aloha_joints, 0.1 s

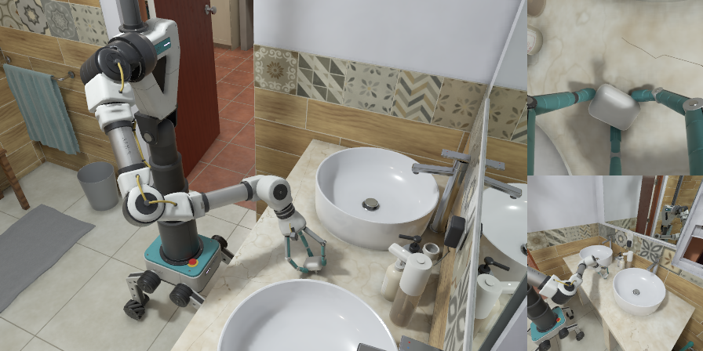R joints 37 34 -66 95 21 -68 -119, 650 -159 29, 48 -1 -87, -87 0 -48, 52, tips 0 -36 198, 26 17 199, -27 16 199. Torso joints 453. Base. Camera 854 -1000 1058, -32 72 -62, 91 41 0
[0.642, 0.588, -1.156, 1.656, 0.369, -1.193, -2.081, 0.30, 0.000, -0.036, 0.198, 0.026, 0.017, 0.199, -0.027, 0.016, 0.199, 0.453, 0.000, 0.000, 0.000]

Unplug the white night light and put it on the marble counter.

[0.643, 0.588, -1.155, 1.656, 0.370, -1.192, -2.081, 0.30, 0.000, -0.037, 0.198, 0.027, 0.018, 0.199, -0.026, 0.018, 0.199, 0.453, 0.000, 0.000, 0.000]
